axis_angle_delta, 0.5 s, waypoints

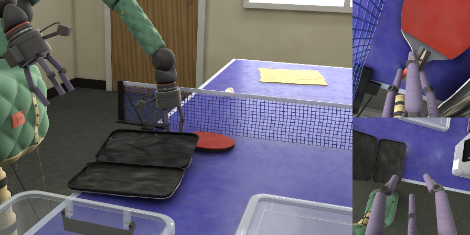R 485 -303 270, 56 3 -83, 59 -71 38, 62. L 594 203 21, 15 -1 -99, 82 -56 12, 46. Camera 1079 -1252 567, -29 91 -31, 95 32 2

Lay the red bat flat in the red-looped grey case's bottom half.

right position: 0.0 0.0 0.0
left position: -0.2 0.0 2.4; rotation: -0.13 -0.99 0.03 1.4; gripper: 3.6
